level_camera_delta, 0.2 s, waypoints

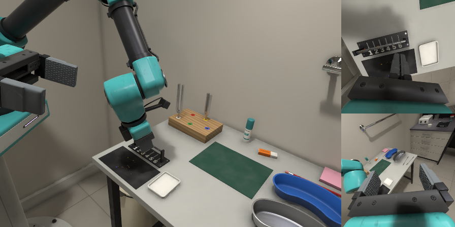R -172 141 332, 97 23 -6, -6 0 -100, 94. L -49 409 552, 30 94 15, 43 1 -91, 1. Camera 480, 3 47 88, 100 -6 0

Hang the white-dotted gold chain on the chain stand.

R500500500 L506499525501472499504
